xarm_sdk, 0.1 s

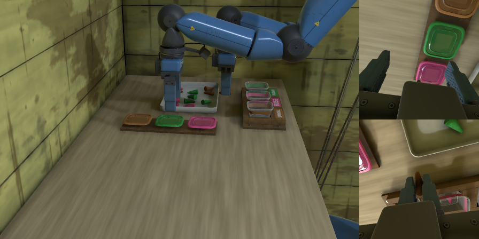R 456 36 80, 1 0 -100, -6 -100 0, 15. L 600 215 107, 0 0 -100, 0 -100 0, 94. Base. Camera 444 1363 520, 11 -92 -38, -99 -12 -1
right.set_servo_cartesian([456.1, 36.4, 80.0, -179.8, -0.3, -3.3])
right.set_gripper_position(139)
left.set_servo_cartesian([599.9, 215.3, 106.7, 179.8, 0.1, -0.3])
left.set_gripper_position(849)
base.move(0.0, 0.0, 0.0)

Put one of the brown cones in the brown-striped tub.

right.set_servo_cartesian([409.1, 56.7, 88.2, -180.2, 0.2, -1.8])
right.set_gripper_position(125)
left.set_servo_cartesian([600.0, 215.2, 106.7, 179.8, 0.1, -0.3])
base.move(0.1, -0.1, 0.0)
